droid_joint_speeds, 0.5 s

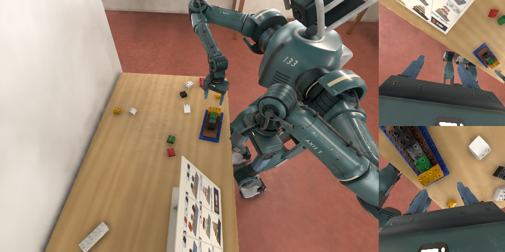R joints 98 41 -114 136 80 -72 52, 287 -132 86, 0 0 -100, 69 -72 0, 73. L joints 103 68 -74 118 108 -111 53, 357 298 304, 0 -1 -100, -1 -100 1, 82. Torso joints 325. Base. Camera 618 533 815, -18 -58 -79, -96 28 2

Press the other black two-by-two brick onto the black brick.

[0.00, 0.00, 0.00, 0.00, 0.00, 0.00, 0.00, 0.34, 0.00, 0.00, 0.00, 0.00, 0.00, 0.00, 0.00, 0.25, 0.000, 0.013, 0.030, -0.178]
